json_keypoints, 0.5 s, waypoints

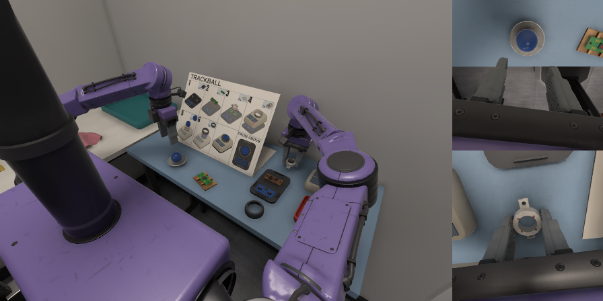R 645 -90 831, -1 0 -100, -1 100 0, 37. L 412 289 931, 0 0 -100, -23 -97 0, 54. Base. Camera 15 -242 1348, 65 46 -61, 57 -82 -2
{"right": {"points": [645.6, -89.4, 951.2, 645.0, -118.1, 831.2, 644.6, -60.9, 831.1]}, "left": {"points": [412.4, 289.3, 1051.5, 403.6, 253.5, 931.5, 420.8, 325.4, 931.5]}, "base": [0.0, 0.0, 0.000]}

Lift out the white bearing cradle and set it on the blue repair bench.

{"right": {"points": [649.0, -86.0, 935.6, 647.4, -122.1, 815.6, 651.0, -50.0, 815.6]}, "left": {"points": [411.2, 288.4, 1051.8, 403.4, 253.0, 931.6, 420.6, 324.9, 932.0]}, "base": [0.1, 0.0, 0.000]}
